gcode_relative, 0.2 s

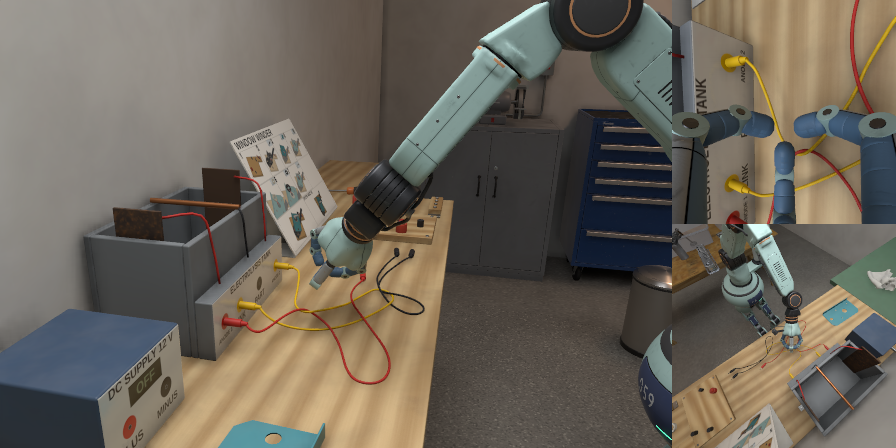R 588 -167 81, 42 -52 -74, -50 55 -67, 19, tips 0 -18 132, 15 9 132, -15 9 132. Camera 516 731 470, 5 -95 -31, -100 -6 1

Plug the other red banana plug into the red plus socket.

G91 G1 X-28.8 Y-47.2 Z-4.4 A3.6 B0.4 C-15.6 S19.6
